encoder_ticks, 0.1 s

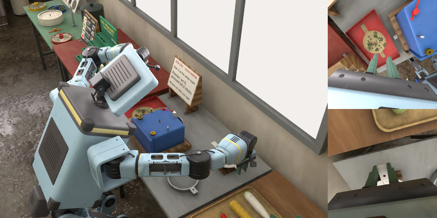R joints 121 36 -103 51 -81 79 -75, 661 -376 59, 0 1 -100, -100 1 0, 25. L joints 136 55 -87 111 -76 102 -168, 467 270 245, 1 0 -100, -72 -70 -1, 24. Torso joints 353. Base. Camera -245 -1228 1397, 38 68 -62, 86 -50 -2
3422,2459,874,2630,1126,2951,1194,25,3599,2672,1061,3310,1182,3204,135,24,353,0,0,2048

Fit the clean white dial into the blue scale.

3429,2462,875,2640,1126,2957,1200,17,3599,2673,1061,3310,1182,3203,137,24,353,0,0,2048
